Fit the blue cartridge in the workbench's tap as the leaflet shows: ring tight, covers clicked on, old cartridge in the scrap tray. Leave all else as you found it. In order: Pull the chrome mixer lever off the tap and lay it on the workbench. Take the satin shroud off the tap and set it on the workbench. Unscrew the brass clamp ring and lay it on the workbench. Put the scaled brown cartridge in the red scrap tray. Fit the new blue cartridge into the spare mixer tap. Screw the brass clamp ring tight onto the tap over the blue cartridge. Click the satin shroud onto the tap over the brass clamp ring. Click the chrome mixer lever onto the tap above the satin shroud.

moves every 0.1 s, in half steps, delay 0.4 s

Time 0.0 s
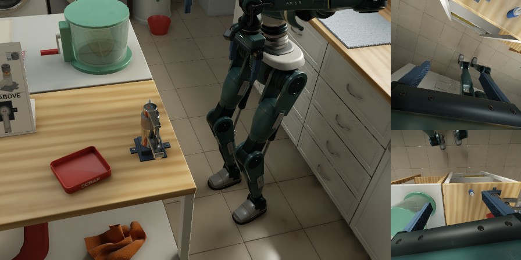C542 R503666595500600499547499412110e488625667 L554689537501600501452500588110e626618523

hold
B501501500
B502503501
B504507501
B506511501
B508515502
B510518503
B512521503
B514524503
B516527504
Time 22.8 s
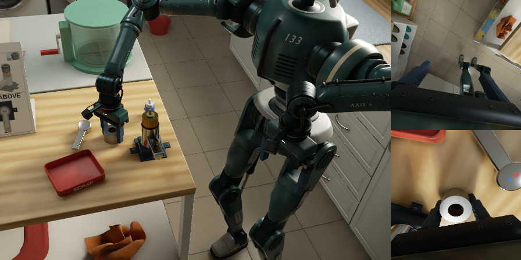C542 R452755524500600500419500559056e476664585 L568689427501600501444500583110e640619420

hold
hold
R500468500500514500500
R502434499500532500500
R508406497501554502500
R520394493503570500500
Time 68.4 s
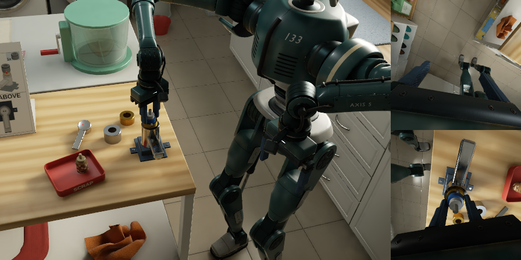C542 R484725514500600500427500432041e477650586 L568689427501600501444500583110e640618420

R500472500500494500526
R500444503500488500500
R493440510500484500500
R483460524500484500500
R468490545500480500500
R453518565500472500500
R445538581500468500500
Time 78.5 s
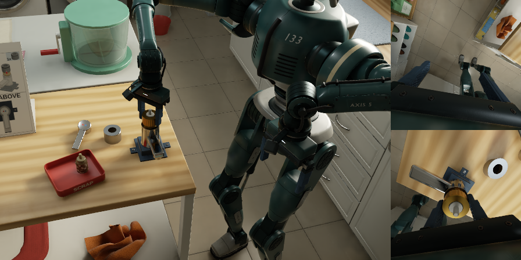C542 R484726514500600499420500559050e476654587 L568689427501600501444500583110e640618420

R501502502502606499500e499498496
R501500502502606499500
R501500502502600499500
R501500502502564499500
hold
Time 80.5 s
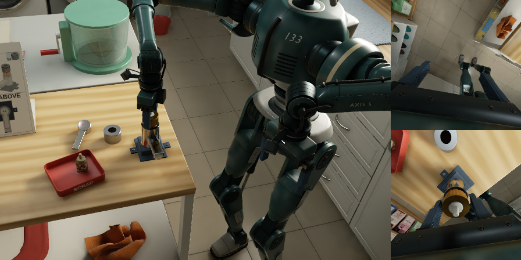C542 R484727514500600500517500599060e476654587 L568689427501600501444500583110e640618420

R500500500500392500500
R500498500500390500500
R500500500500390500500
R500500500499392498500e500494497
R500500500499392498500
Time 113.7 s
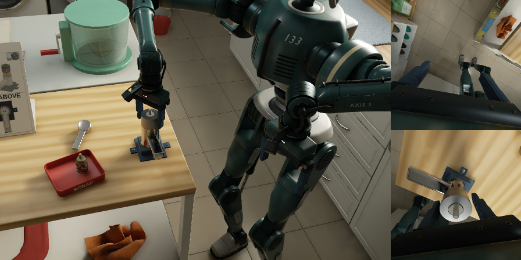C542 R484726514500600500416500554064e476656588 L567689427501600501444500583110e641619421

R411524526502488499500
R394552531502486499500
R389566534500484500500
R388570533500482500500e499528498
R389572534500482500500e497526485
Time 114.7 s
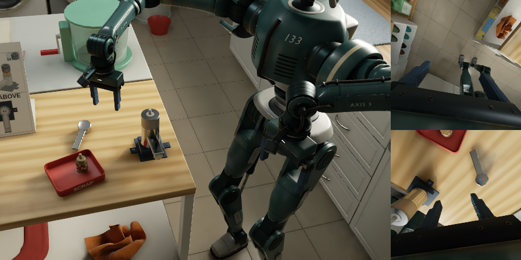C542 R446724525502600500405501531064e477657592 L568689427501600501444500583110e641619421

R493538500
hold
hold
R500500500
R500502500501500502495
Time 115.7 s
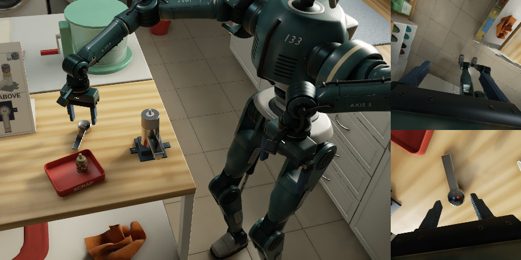C542 R427745531500600501402500519060e477668583 L568689427501600501444500583110e641619421

R500532510510500503500
R498528511
R497520507500498500471
R498510501
hold
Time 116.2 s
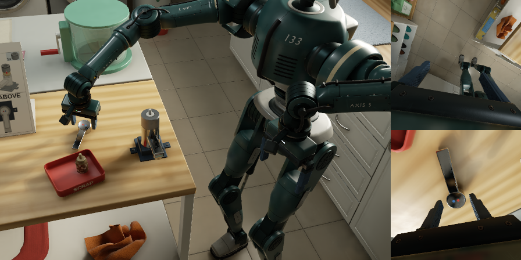C542 R427749531494596529402489516059e478670567 L568689427501600501444500583110e641619421

R500500500
hold
hold
hold
hold
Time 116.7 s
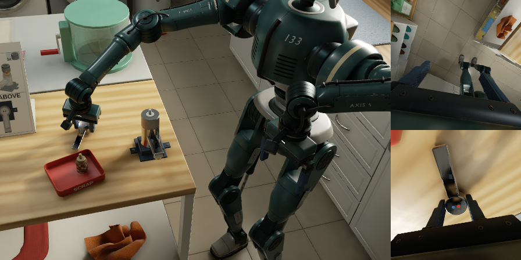C542 R427754533494595530402489515044e479673566 L568689427501600501444500583110e641619421

R504464499497496500500
R513426494494492499500
R534402486490486497500
R559402480489482495500
R582410474487480495500
R597420468485478493500e501452553 Le500500500
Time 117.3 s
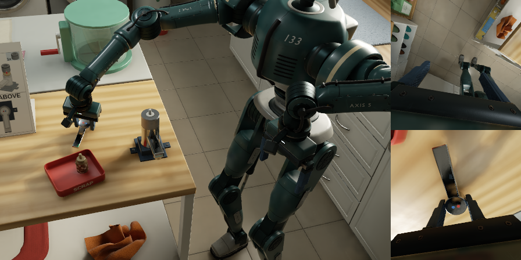C542 R428749532493596528402489513043e478671568 L567689427501600501444500583110e641619421

R605430465487478492500e505458541
R608432465489480491500
R608432465489480491500
R606432466487480492500
R603438466489480491500
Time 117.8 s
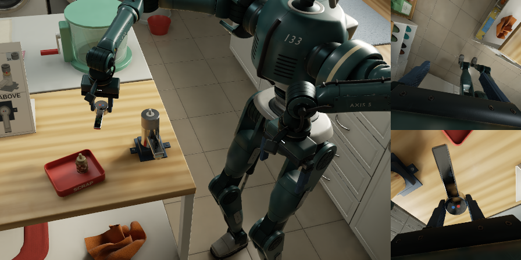C542 R447726526492598516400493497043e476657585 L568689427501600501444500583110e641619420

R596448469490480493500
R576476476493484493500
R552506483495490493500
R527528490497494495500
R513532494496494498500
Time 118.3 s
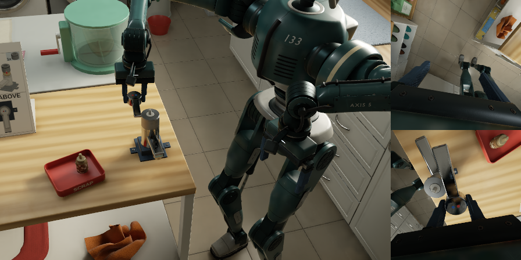C542 R474709518496600504402497479043e477649590 L568689427501600501444500583110e641619421

R504522499
hold
R500500500
hold
hold
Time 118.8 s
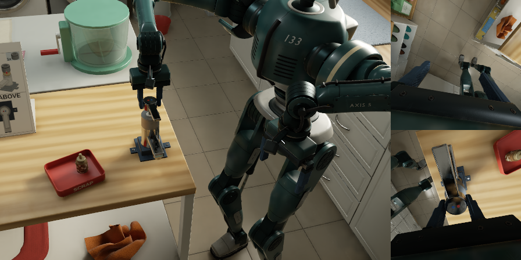C542 R484712514500600500404500470043e477651589 L567689427501600501444500583110e641619421

R500502500
R502504499
R502506499
R500506500
R500506500
R500506500
R499508498
R499508498499500498500
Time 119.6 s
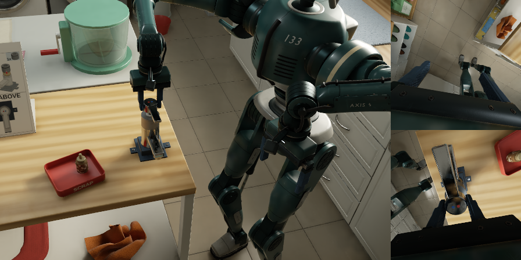C542 R484713514500600500404500470043e477651589 L568689427501600501444500583110e641619421

R500506500
R500506500
hold
hold
hold
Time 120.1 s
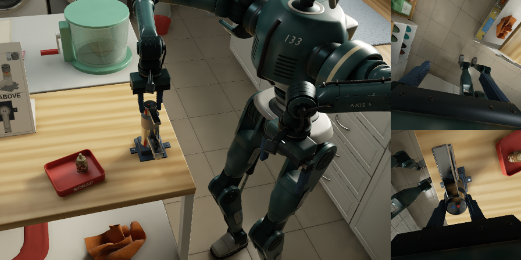C542 R484716514500600500404500470043e477652589 L568689427501600501444500583110e641619421

R500500500
R500502500
R500506500
R500508500
R500510500
R500510500
R500500500
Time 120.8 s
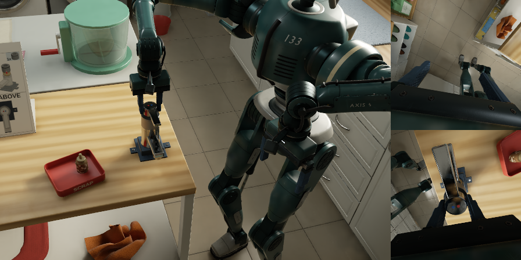C542 R484717514500600500404500471043e477653589 L568689427501600501444500583110e641619421

hold
hold
hold
hold
hold
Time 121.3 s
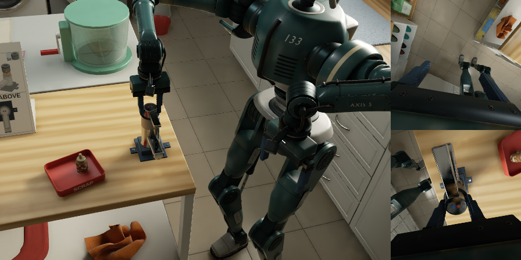C542 R484718514500600500404500471043e477654589 L568689427501600501444500583110e641619421

hold
R500506500
R500512500
R500516500
R500520500
hold
R500516500
R500508500
R500498500
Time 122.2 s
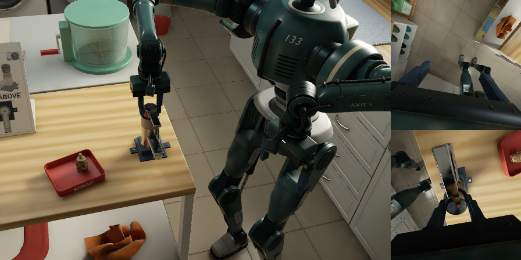C542 R484718514500600500404500471043e477654589 L568689427500600501444500583110e641619421

R500496500
hold
hold
hold
R500500500
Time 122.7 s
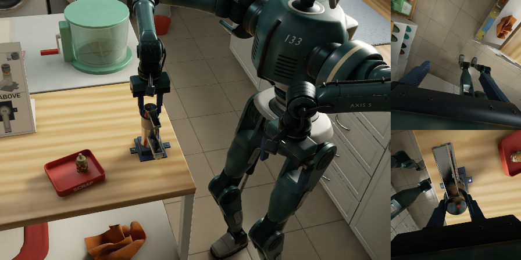C542 R484718514500600500404500471043e477654589 L568689427501600501444500583110e641619421

hold
hold
hold
R500500500500500500512
hold
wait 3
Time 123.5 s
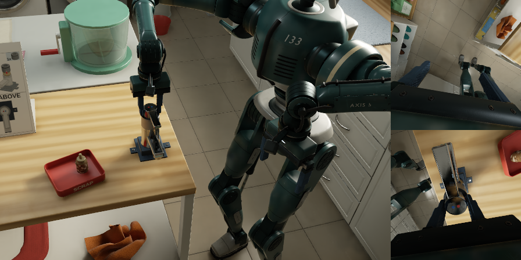C542 R484718514500600500404500471044e477654589 L568689427501600501444500583110e641619421

hold
R500466500500500500540
R502430499502500499540
R510410500500500500540
R522410504500500500540
R532424507500500500533
R536444506
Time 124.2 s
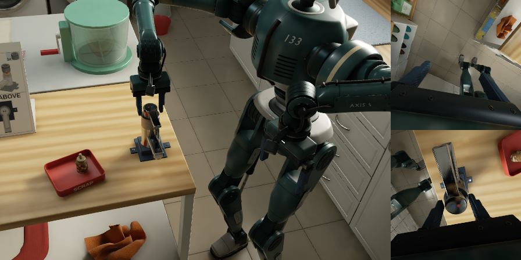C542 R484716514500600500404500471059e477653589 L567689427501600501444500583110e641619421

R523472505
R510492503502500499500
hold
hold
hold
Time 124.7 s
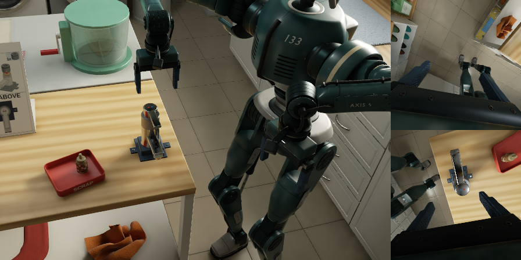C542 R490695515500600499404500470104e478645590 L568689427501600501444500583110e641619421

hold
hold
hold
hold
hold
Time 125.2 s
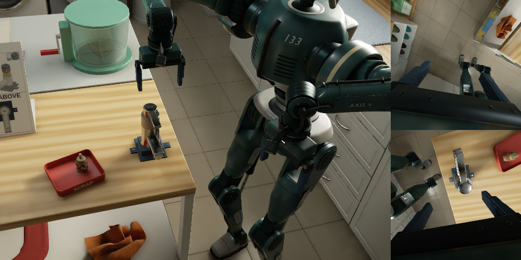C542 R491694516500600500404500471110e478644590 L568689427501600501444500583110e641619421

hold
hold
hold
hold
hold
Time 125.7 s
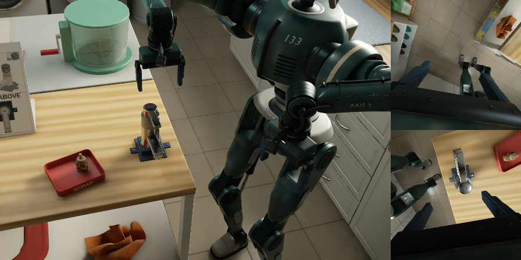C542 R491694516500600500404500470110e478644590 L568689427501600501444500583110e641619421

done
